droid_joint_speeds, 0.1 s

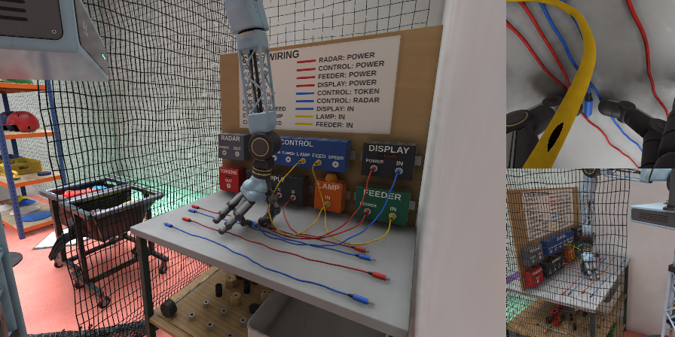R joints -31 73 -6 102 -103 -15 -46, 558 292 8, -6 15 -99, -100 2 6, 20, tips 0 -23 157, 30 123 158, 0 20 160, -30 125 157. Torso joints 794. Base. Camera 228 -478 390, 38 90 -22, 92 -39 0

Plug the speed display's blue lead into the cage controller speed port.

[0.00, 0.00, 0.00, 0.00, 0.00, 0.00, 0.01, 0.89, 0.000, 0.025, 0.004, 0.000, 0.000, 0.000, 0.000, -0.029, -0.001, 0.000, 0.000, 0.000, 0.000, 0.000, 0.000, 0.00]
